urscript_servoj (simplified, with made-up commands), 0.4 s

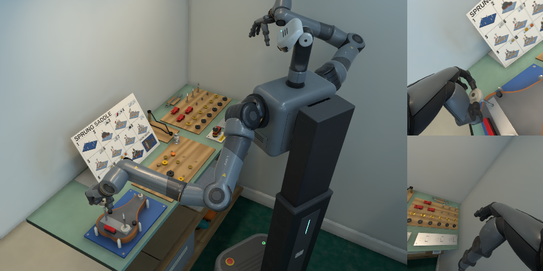R joints 61 87 -32 123 80 -85 53, 550 -254 501, 0 0 -100, 100 0 0, 96, tips 17 -13 122, 29 106 123, 6 107 125, -18 107 121. L joints -36 39 46 100 60 -62 -10, 246 708 152, -1 -2 -100, -89 -46 2, 16, tips 16 -24 108, 26 -67 109, 6 -45 64, -14 -42 57. Torso joints 759. Base. Camera -789 953 1287, 65 -44 -62, -54 -84 3
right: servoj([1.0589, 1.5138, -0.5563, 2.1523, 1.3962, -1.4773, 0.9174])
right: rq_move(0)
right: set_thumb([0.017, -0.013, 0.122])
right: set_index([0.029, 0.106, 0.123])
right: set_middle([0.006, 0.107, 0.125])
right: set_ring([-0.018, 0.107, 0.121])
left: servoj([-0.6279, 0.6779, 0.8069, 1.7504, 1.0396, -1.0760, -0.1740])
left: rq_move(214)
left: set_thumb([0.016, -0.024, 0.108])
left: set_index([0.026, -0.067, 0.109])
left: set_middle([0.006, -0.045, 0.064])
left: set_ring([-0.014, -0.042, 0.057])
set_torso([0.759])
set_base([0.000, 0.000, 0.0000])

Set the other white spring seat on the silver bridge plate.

left: servoj([-0.6244, 0.6677, 0.7915, 1.7469, 1.0190, -1.0549, -0.1773])
left: rq_move(254)
left: set_thumb([0.017, -0.032, 0.105])
left: set_index([0.025, -0.057, 0.105])
left: set_middle([0.006, -0.044, 0.064])
left: set_ring([-0.013, -0.042, 0.057])
set_base([0.000, 0.000, -0.0002])
